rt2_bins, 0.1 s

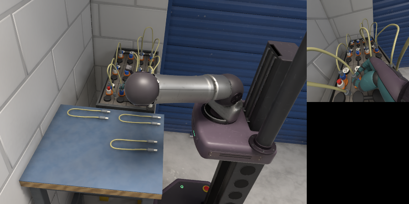R 471 -286 62, 70 -25 -67, -31 -95 3, 2, tips 18 34 124, 17 58 125, 7 45 63, -10 43 56, -22 42 51. Base. Camera 332 763 792, -2 -79 -61, -100 -5 9

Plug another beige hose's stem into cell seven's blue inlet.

0 128 128 128 128 128 128 255 128 128 128 128 128 128 128 128 128 128 128 128 128 128 128 128 128 128
